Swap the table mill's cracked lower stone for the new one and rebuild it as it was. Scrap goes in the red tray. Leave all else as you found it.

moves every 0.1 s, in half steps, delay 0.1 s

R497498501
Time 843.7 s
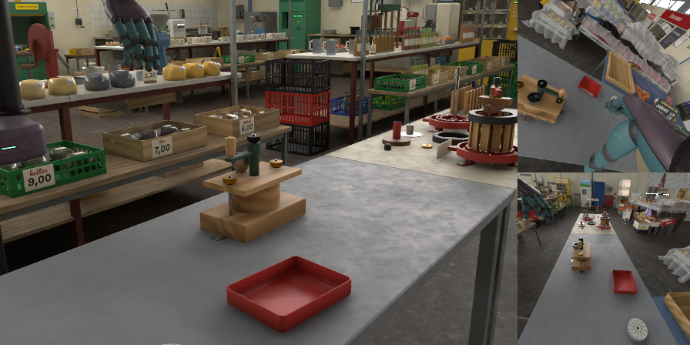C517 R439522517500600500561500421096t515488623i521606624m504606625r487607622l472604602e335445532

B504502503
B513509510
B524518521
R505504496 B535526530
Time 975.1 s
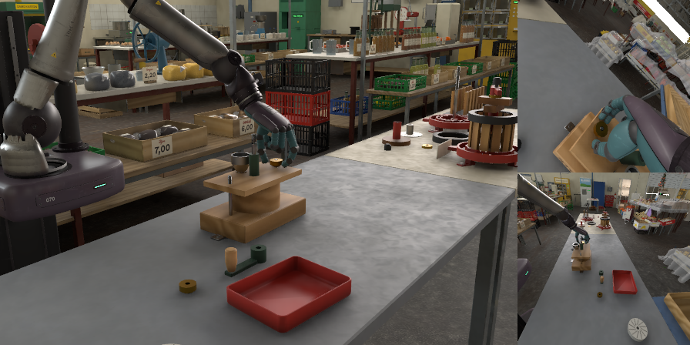C517 R507580544499600501587502451038t515520624i523573625m507573625r490541566l478539560e410476545

R498496499498636499500
R499498502498642499500
R496498502497644501500
R496500502497644501500
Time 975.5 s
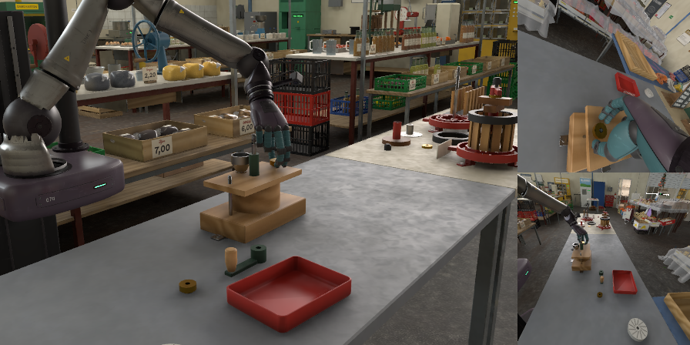C517 R508580544500600501523501403038t515520624i523573625m507573625r490541566l478539560e418484560

R496500502499644502500
R496500502501642503500
R497498501501624503500
R497498501501598503500
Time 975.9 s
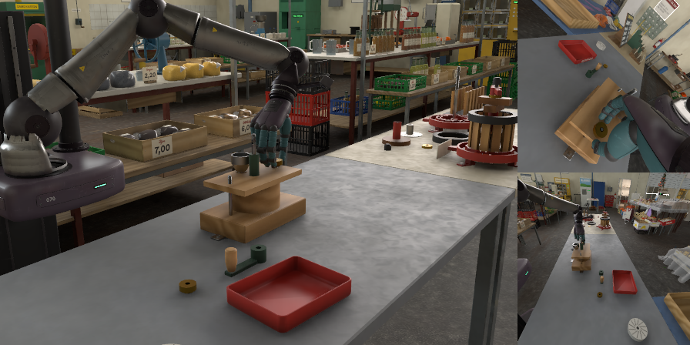C517 R507580544501600500440501420038t515520624i523573625m507573625r490541566l478539560e435500564

R496498500501564503500
hold
hold
R498498499500502500500
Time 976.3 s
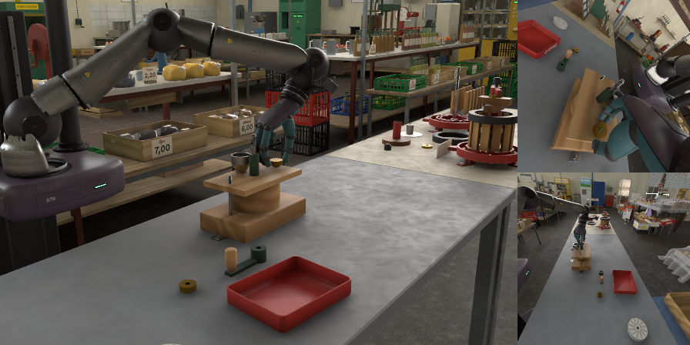C517 R507580544500600500416500446038t515520624i523573625m507573625r490541566l478539560e443508560

hold
Rt500502500i500499500m500498500
Rt500505500i500496500m500495500
R497498501t500505500
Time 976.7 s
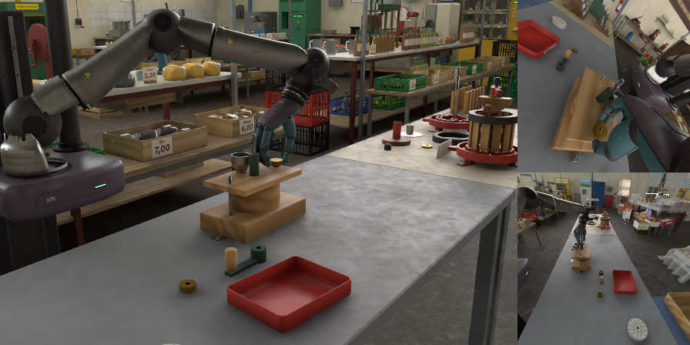C517 R507580544500600500415500447036t515521624i523573625m507572625r490541566l478539560e444509560

Rt500505500i500496500m500495500
Rt500504500i500496500m500495500
Rt500504500i501496500m500495500
Rt500499500i500496500m500499500
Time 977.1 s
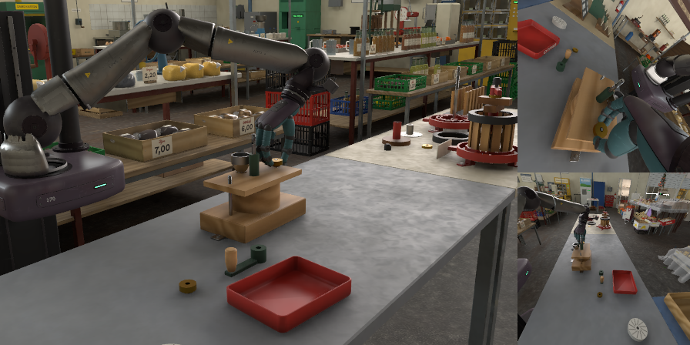C517 R507580544500600500415500447025t515526625i523567625m507566626r490541566l478539560e444509560

Ri500496501
Rt500503499i499500500m500498499
Rt501514496i499495498m499493497r500500499l501501499
Rt501522494i499491497m499489496r500500497l501501497
R497498501500484500500i499491497
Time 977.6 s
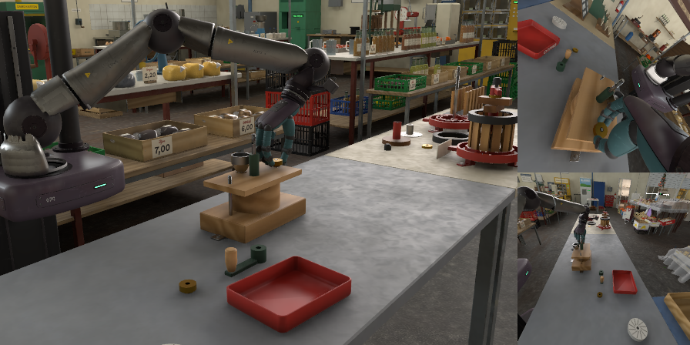C517 R507580544500600500415500447022t515528624i523565625m506565625r490541565l479539559e444509560

R496498500500460500500r500500497l501500497
R496498500501424498500r500500497
R496498500501392498500t501521493i499491497m500489496l500500498
R497498498498368499500t501524492i499489497m500487495r500500497l500500498
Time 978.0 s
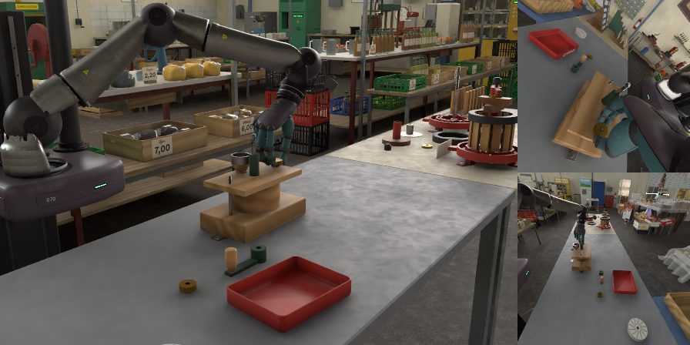C517 R508580544500600501435501424021t516529624i523564625m506565625r490540561l479540555e440505562

R498498499498358499500t501527490i498488496m500486494l500500498
R498498499498356499500r500501497l500501498
R498498499500356500500l500501498
R497498501498356499500r500501498
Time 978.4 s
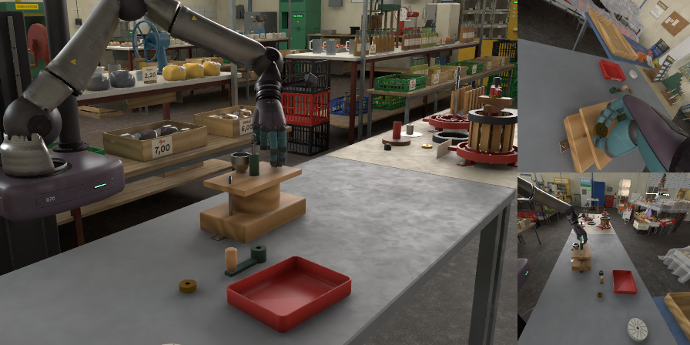C517 R508580544500600501514501401020t516528624i523563625m506564625r490541558l479540553e424490564

R497498501498356499500
R496498500499368497500t500528490r499501499l500501499
R496498500501386498500
R497498498501400498500
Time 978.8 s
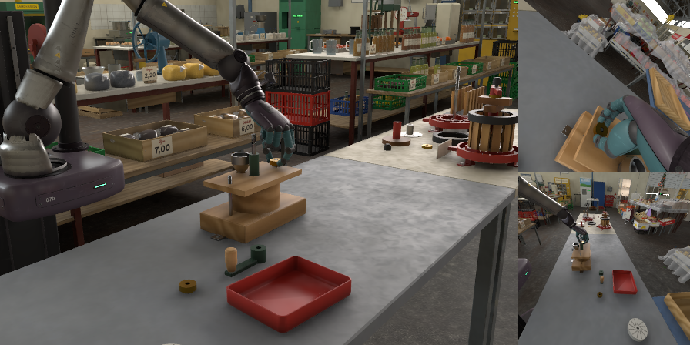C517 R507580544499600500583501445020t516529624i523564625m506564625r490542557l478541551e412478552

R497498498501410498500
R498498499501418498500e507490395
R498498499500422500500t499526490r500501499e513500392
R498500499500424500500e517508385
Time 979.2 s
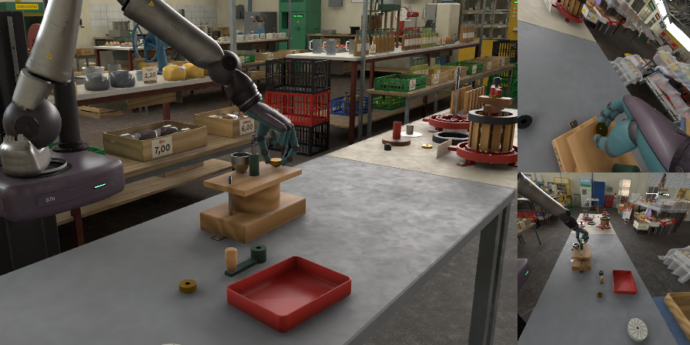C517 R507580544499600499600501496020t516529624i523564625m506565625r490542557l478542551e410474535

R499500497503422499500e521520378
R498498499503420499500
R498498499503418499500
R498498499503406499500
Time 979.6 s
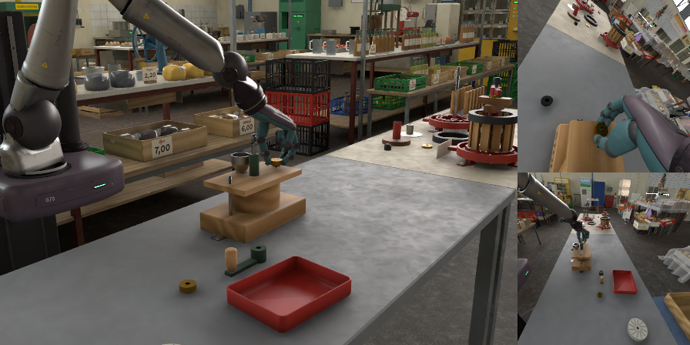C517 R507580544499600498590501543020t516529624i523564625m506565625r490543556l478542551e413476515

R498498499502388501500
R498496499503370502500t500527490i499490497
R498496499503360502500
R498496499504356500500
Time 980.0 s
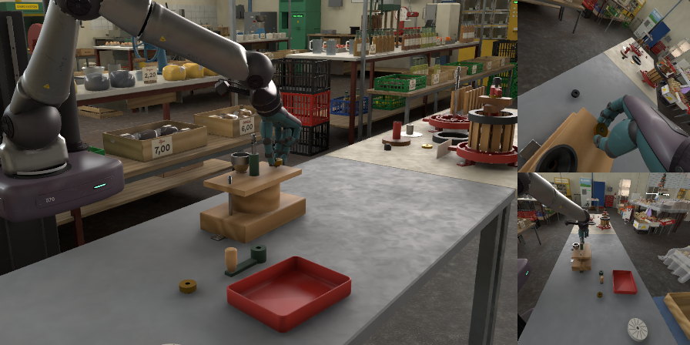C517 R507580544500600498542502591020t515529624i523563625m506564625r490543556l478542551e422490492

R498498499502356501500
R498498499502356501500
R498498499501356503500
R498498499501368503500
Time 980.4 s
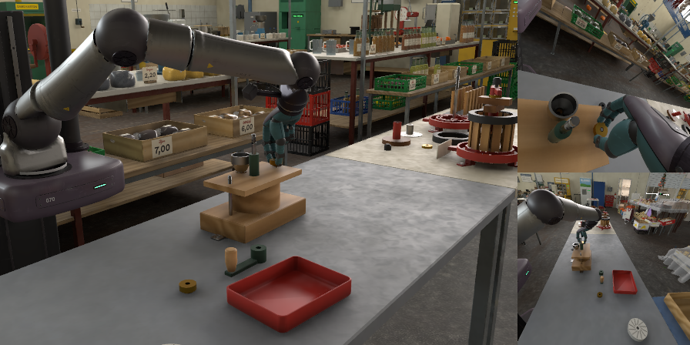C517 R507580544502600500457501590020t516529624i524564625m506565625r490543556l478542551e439509488

R497498501498392503500
R497498501498424503500
R497498501499458502500
hold
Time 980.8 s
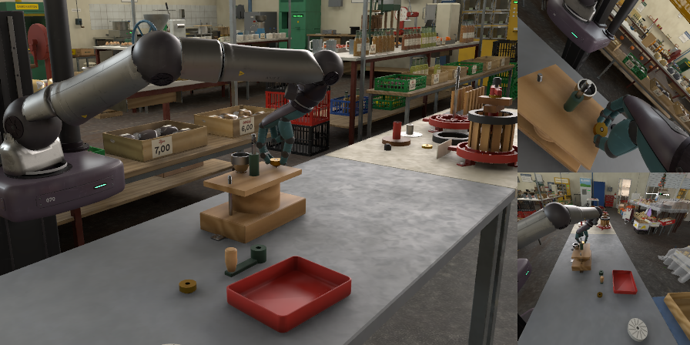C517 R507580544501600500414501552020t516529624i524564625m506565625r490543556l478542551e451519501

hold
hold
R497496501499502502500t499522492i499492497m499489495
R497496501499506502500t499509498i500497499m500495499
R497496501499526502500t500499500i500501500m500501500
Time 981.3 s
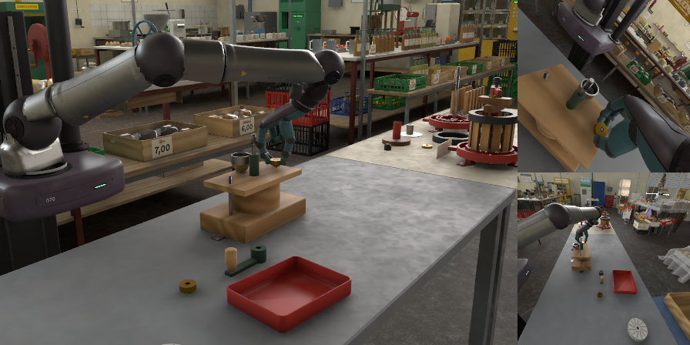C517 R507580544501600501411500545020t516529624i524564625m506565625r490543556l478542551e452520502

R497496501499552502500t500497500i500503500m500503500
R496496500500588500500t500495500i499505500m500504500
R496498500500618500500t500492500i499508500m500507500r500499502l500500502
R497498498500636500500t500494500r500498506l500499504
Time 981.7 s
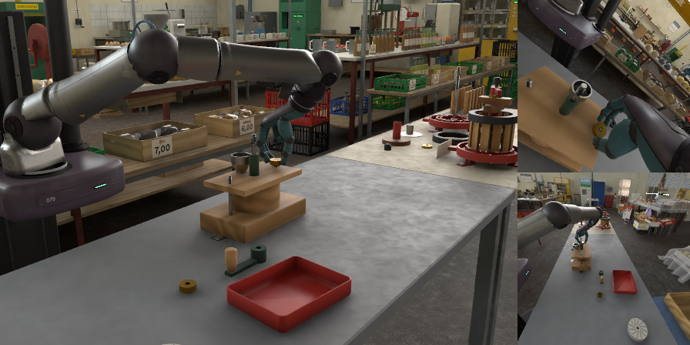C517 R508580545501600500426500567028t516525624i524567625m506568625r490543556l478542551e449517497

R497498498502642501500t499497500m500503500r500499504l501498506
R497498498502644501500i500501500l500499504
R497498498502644501500r500498503
R497500498500646500500r500498504l500500502
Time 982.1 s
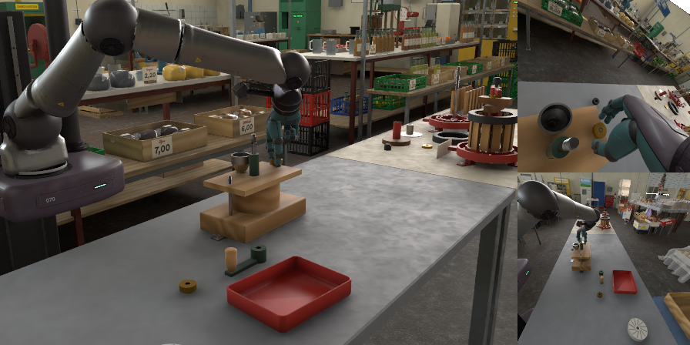C517 R508579545500600499500501600039t515520624i523574625m506573626r490541561l478540556e432502486

R497502498500642500500
R497500498501624498500r500500502
R497498498501606498500
R498496496499592497500r500501501l501499501
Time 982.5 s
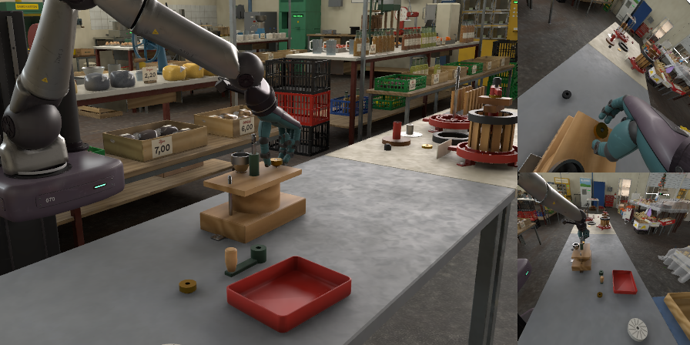C517 R507580545498600499575502566039t515520624i523574625m506573626r490539565l478540558e417483499

R497496498499584497500r500501501e471458634
R498494499499580497500e476472626
R498494499499578497500e482486617
R500494500498576499500
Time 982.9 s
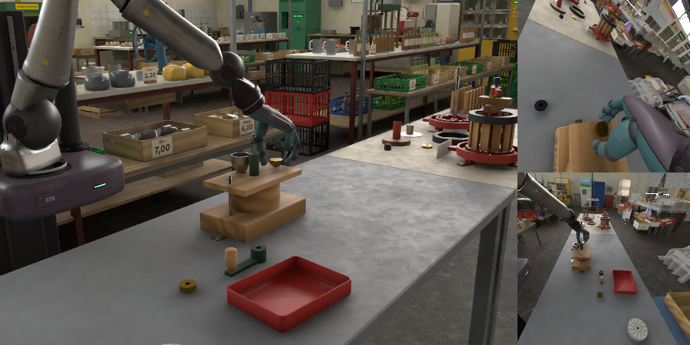C517 R507580544499600500598501519039t515520624i523574625m506573626r490540566l479539559e412475522

R498496499498580499500
R498494499498584499500
R498494499498588499500e503518597
R501496498498602499500
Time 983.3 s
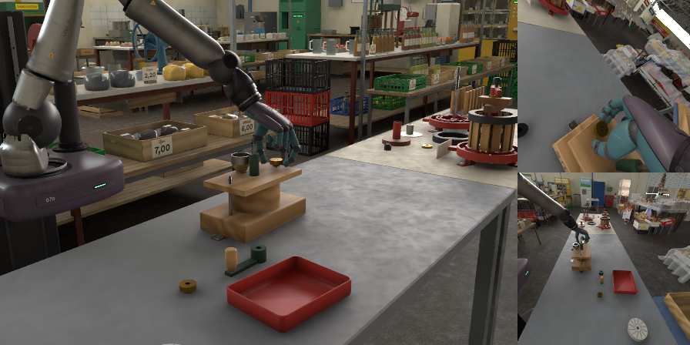C517 R507580544499600501596501471039t515520624i523574625m506573626r490540566l479539559e410475541

R501496498497620501500
R501498498496636500500
R497496501496642500500
R496498500497644501500
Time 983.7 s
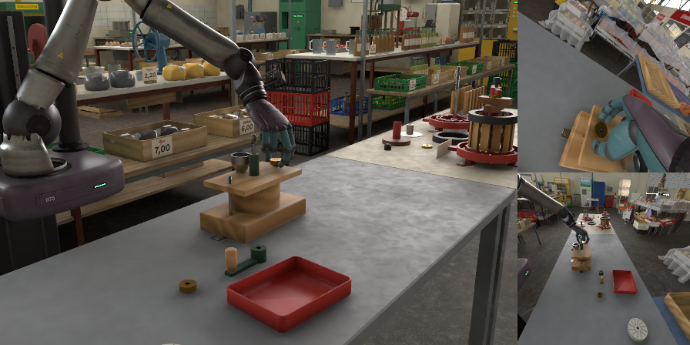C517 R508580544500600502555502417039t515520624i523574625m506573626r490540566l479539559e415481557

R495498501499644502500
R496500502499644502500
R496500502499644502500
R496500502501628503500
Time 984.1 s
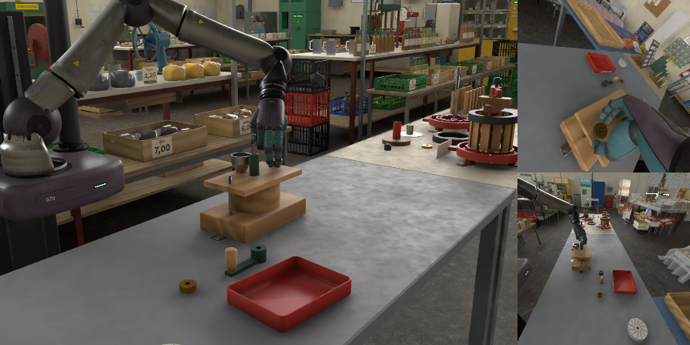C517 R507580544501600501482501402039t515520624i523574625m506573626r490540566l479539559e429496566

R497498501501602503500
R496498500501566503500
R496496500501534503500
hold
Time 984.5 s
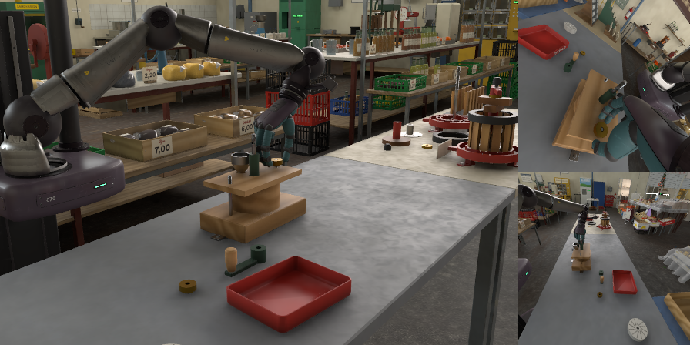C517 R508580544501600500421501439039t515520624i523574625m506573626r490540566l479539559e442508562

hold
hold
Rt500505500i500496500m500495500
hold
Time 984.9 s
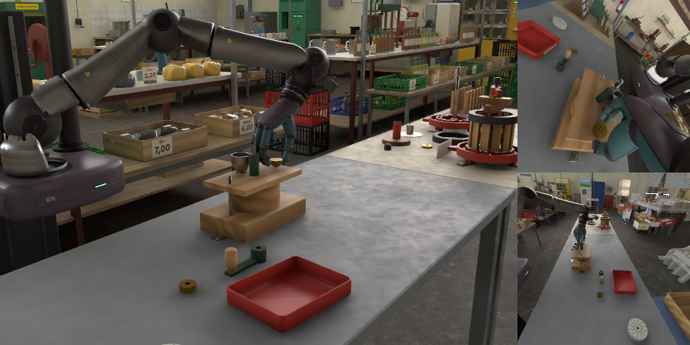C517 R507580544500600500416500446038t515520624i523574625m506573626r490540566l479539559e443509561

Rt500505500m500494500
Rt500504500i500496500m500494500
Rt500504500m500494500
Rt500499500i500496501m500494500
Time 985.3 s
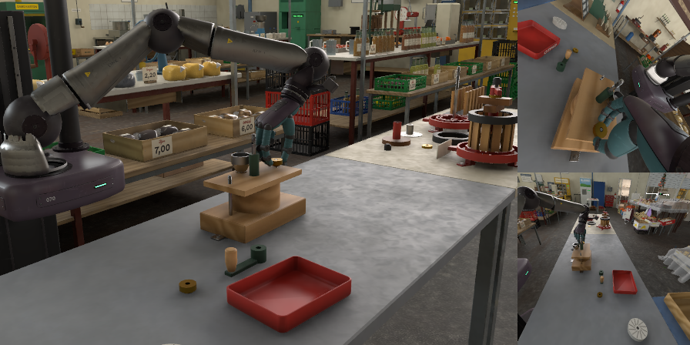C517 R507580544500600500416500446027t515525625i523568625m506565626r490540566l479539559e443509561

Ri500496500m500499499
Ri500495500
Ri500494500
Rt501507499i500497499m500496499
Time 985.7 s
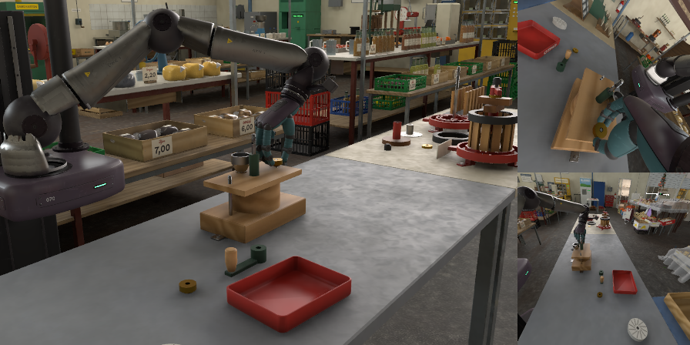C517 R507580544500600500416500446026t515524625i524564626m506565625r490540566l479539559e443509561

Rt502518495i499493497m500491497r500500498l500500498
Rt503527491i498488495m499487495r500500497
R497498501500496500500t502524492r500500497l501500497
R498498499500476500500t502518495i498490497m499490496r500500497l501501497
R498498499501448498500r500500497
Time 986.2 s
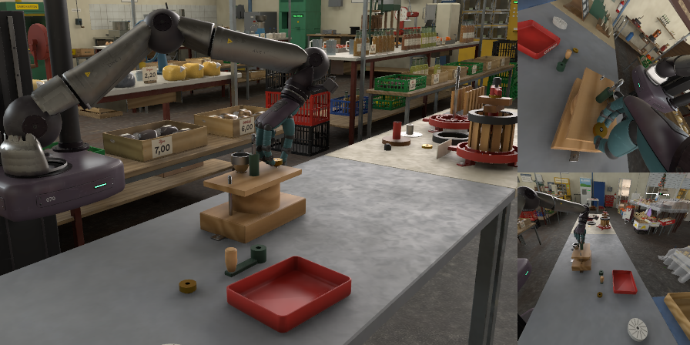C517 R507580544500600500416500446021t515527624i524564625m506563625r490540563l479539557e443509561

R497498501499410497500t502518495r500500497l500500498
R497498501499380497500r500500497l500500498
R497498501498362499500t502521493i499489496m500489495l500500498
R498498499500356500500t502524492i499487496m500488495r500501497l500501498
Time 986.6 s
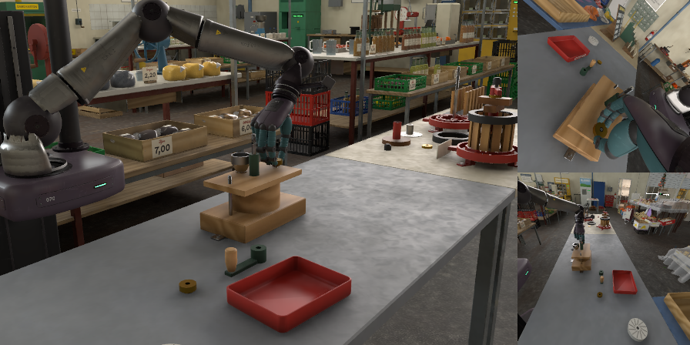C517 R507580544501600501449501414021t515527624i523564625m505563625r490540560l479540554e435501565

R500498500498356499500t502527490i498486495m500487494l500501498
R499498502498356499500t502527491
R499498502498356499500m500488495r500501499l500501499
R498498503500360500500
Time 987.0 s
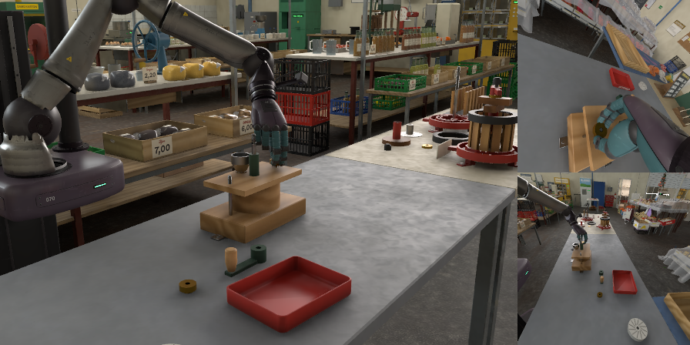C517 R507580544500600501533501406020t515527624i523563625m506562625r490541557l478541552e418485562

R496498502501378498500
R496498502501394498500t501527491r499502499
R496500502501406498500
R496500502501414498500
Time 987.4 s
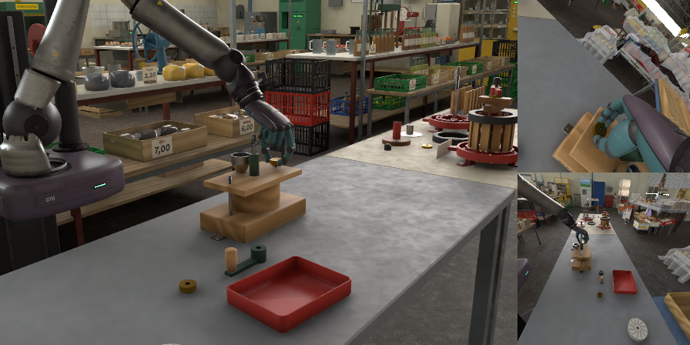C517 R507580544499600500590501456020t516528624i523564625m506562625r490542556l478542551e410476547

R497500501501420498500e509494396
R497500501503424499500e513502392
R497500501502426501500
R497500501502422501500e523522376
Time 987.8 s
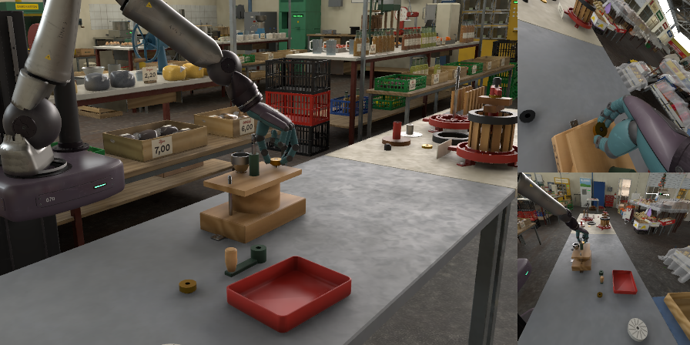C517 R507580544500600499600500506020t515528624i523564625m506563625r490543556l478542551e411474529

R496500502502420501500
R496498502504416500500t500525491m500486494
R496498502503402502500
R497498501505382503500
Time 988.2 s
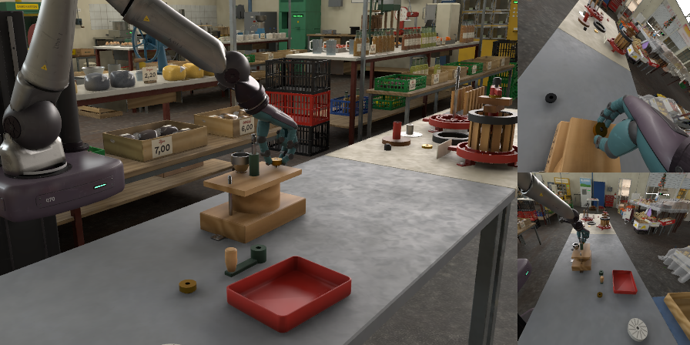C517 R507580544500600498585501552020t514528624i523564625m506563625r490543556l478542551e415479508

R497498501505366503500
R496496500505358503500t503526491i499487496
R497498498503356502500
R497498498503356502500
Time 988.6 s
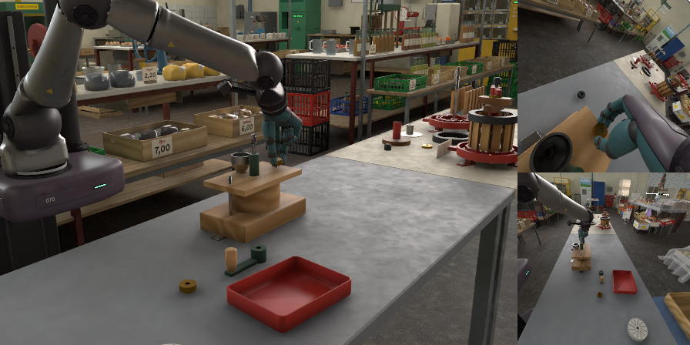C517 R507580544500600498525502597020t513527624i523563625m506562625r490543556l478542551e427496488

R497498498501358503500
R497498498501358503500
R497498498501376503500
R497498498501400503500
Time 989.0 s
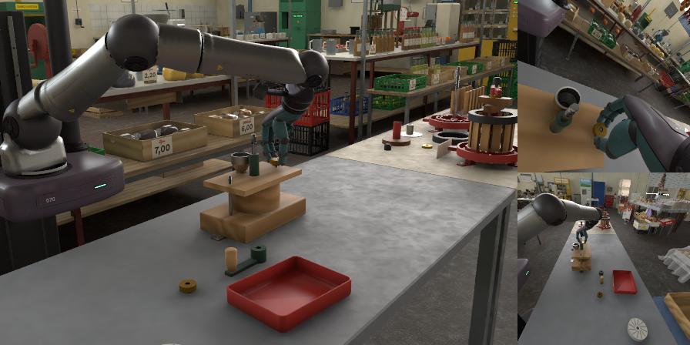C517 R507580544502600499442501581020t514527624i524563625m507562625r490543556l478542551e445513493

R497494498499436502500
R497490498
R497490498499490502500t502522493i498490497m499489495
Rt502519495i498492498m499490496
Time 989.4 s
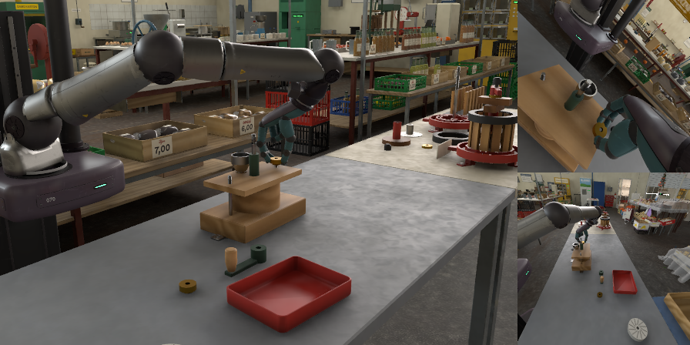C517 R507579544501600500411501546020t514527624i524563625m507562625r490543556l478542551e452519503

hold
Rt502519494
Ri499491497
hold
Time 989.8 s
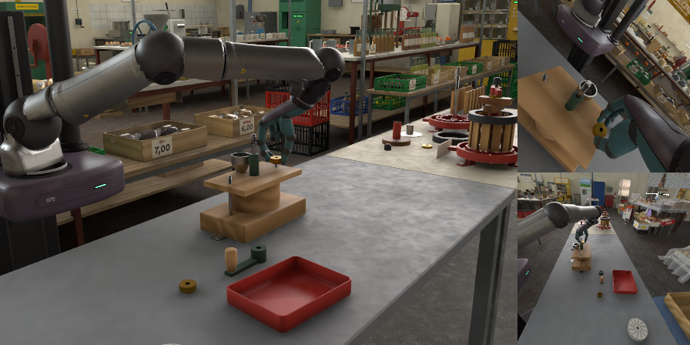C517 R507578544500600500411500545021t514527624i523564625m506562625r490543556l478542551e452519503

hold
hold
R496496500
hold
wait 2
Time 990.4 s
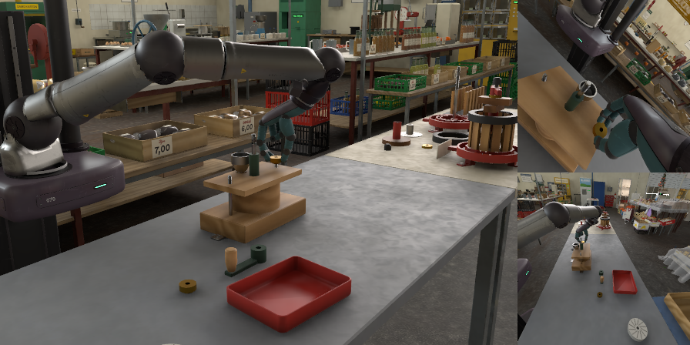C517 R507578544500600500411500545021t514527624i524563625m506562625r490543556l478542551e452519503

R496486500500504500500
R497472501500510500500t501515496i499493498m500491496
R499456506500514500500t500513497i499495499m500493497
R501450517500520500500t500511497
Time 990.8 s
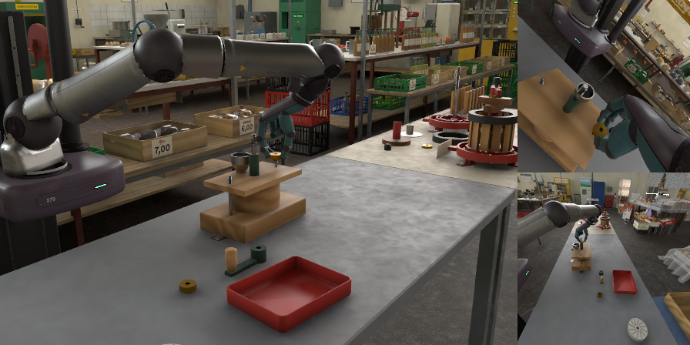C517 R507575544500600500412500548021t514527624i524563625m506562625r490543556l478542551e451518503

R512454547500542500500t500510497i499496498m500494497
R522464581500570500500
R533488613500596500500t500512497i500496499
R540514633500614500500
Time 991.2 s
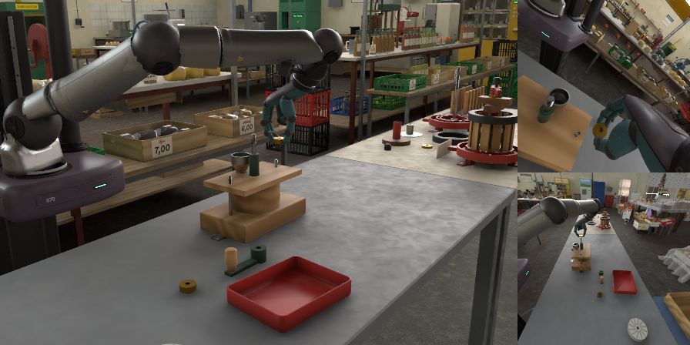C517 R510568554500600500431500572022t514526624i523564625m506562625r490543556l478542551e450515505

R542540641501620498500t501513497
R541560638501620498500
R538578627501612498500t501512498
R534594615502604497500
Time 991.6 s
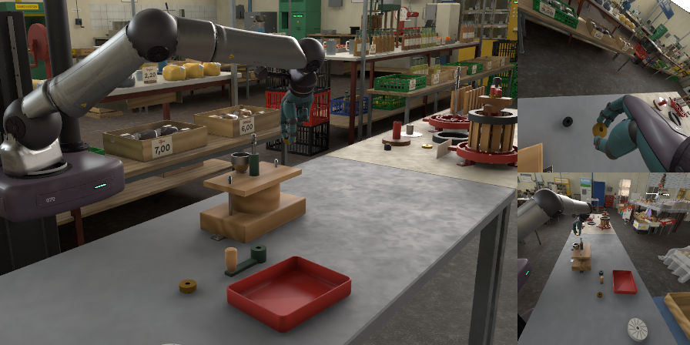C517 R518576578499600498495501600022t515527624i524564625m506563625r490543556l478542551e448509507

R529612596502586497500
R522620576502568497500
R513614549502544497500
R505594526500524496500
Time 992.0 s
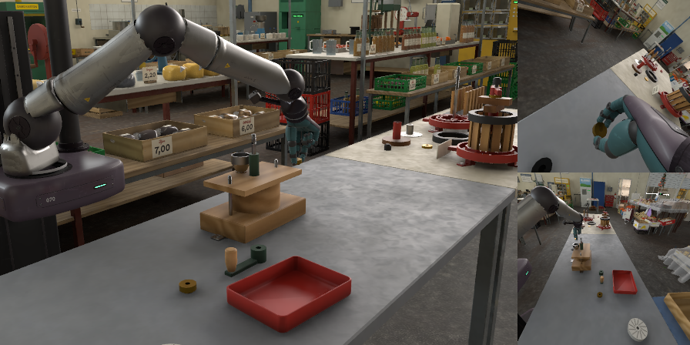C517 R523595595498600500543501590022t515527625i524564625m506563625r490543556l478542551e449507519

R499568509499510497500
R497546501
R497524501t500507498i499497499m500495498
hold
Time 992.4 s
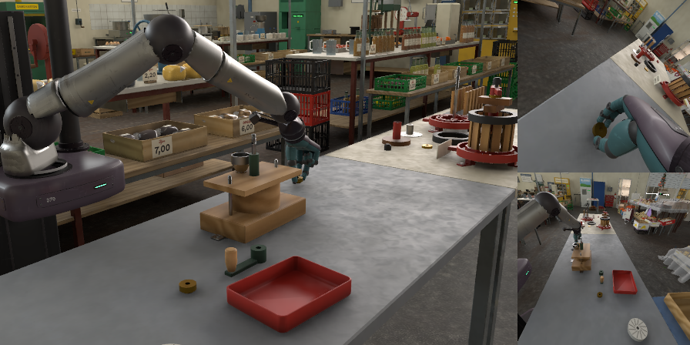C517 R524607597499600500550501587022t515526625i524564625m506563625r490543556l478542551e452512523

hold
Rt500508498
hold
Rt500506499i500498500m500497499
Rt500502500i500499500m500499500
R498494499t500499500i500501500m500501500
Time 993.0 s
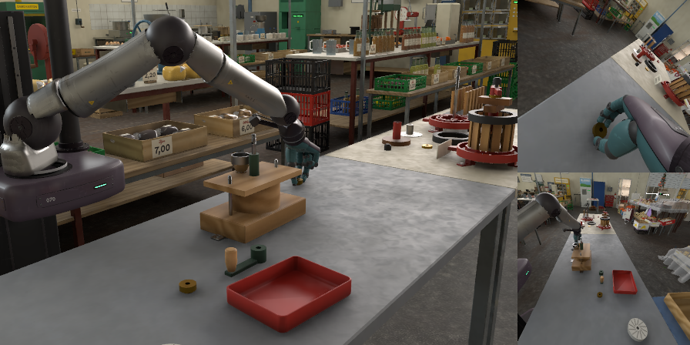C517 R524608597500600500550501587022t515526624i524564625m506563625r490543556l478542551e453513524

R498482499t500497500i500503500m500503500
R498466499t500495500i500505500m500505500
R497434498t500494500i500508500m500509500r500498504l501498502
R495406497t500497500r500499504l501497503
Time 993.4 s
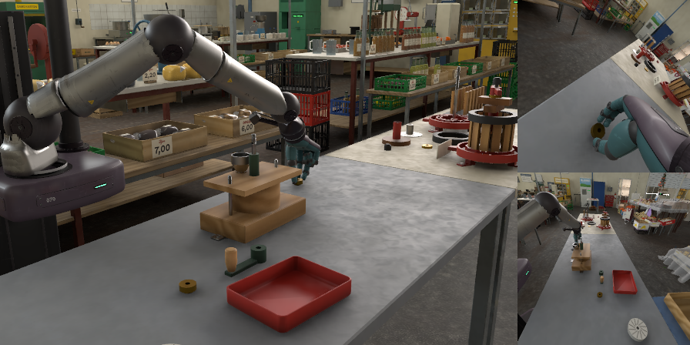C517 R524606597500600500550501587029t514523624i524567626m506566625r490543556l478542551e452511523

R490380482500504500500r500498507l501498505
R482368464500506500500t501501500r500500504
R471368439500510500500r500500503l500500503
R464378420500512500500r500500502
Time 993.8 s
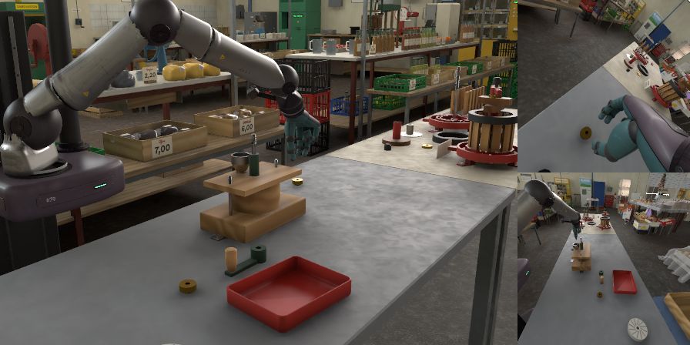C517 R523587594500600500551500586039t515520624i524573626m506573625r490541562l479539556e445501521

R455390403500516500500r500500502l500500502
R451402394500518500500r500500502
R447414385500518500500l501500502
R446424379499520502500r500499501
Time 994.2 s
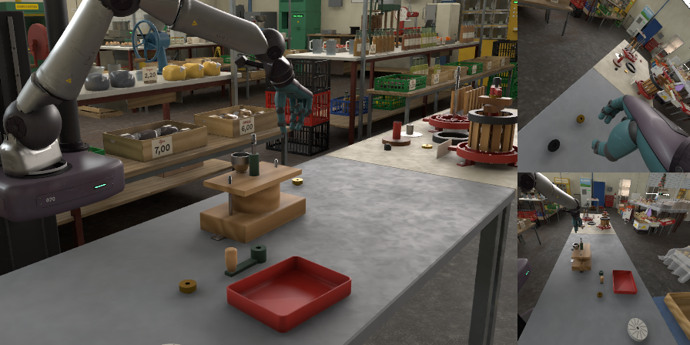C517 R516567578501600500559500581038t515520624i524573626m506573625r490541565l478539558e429487513

R443434373499520502500
R442444370501520503500
R440460366502520501500
R440476366500522500500
